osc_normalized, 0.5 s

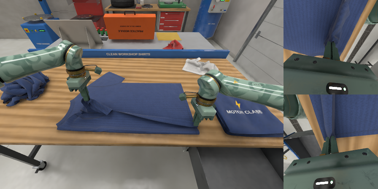R 435 -250 869, -19 0 -98, 98 0 -19, 4. L 532 266 932, -16 0 -99, -99 1 16, 2. Base. Head 0 46. Camera 164 0 1333, 70 0 -72, 0 -100 0

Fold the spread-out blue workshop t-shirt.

[-0.111, 0.000, 0.048, 0.000, 0.000, 0.000, 0.96, -0.280, -0.005, 0.160, 0.001, 0.059, 0.000, 0.99, 0.002, 0.000, 0.000, 0.000, 0.000]
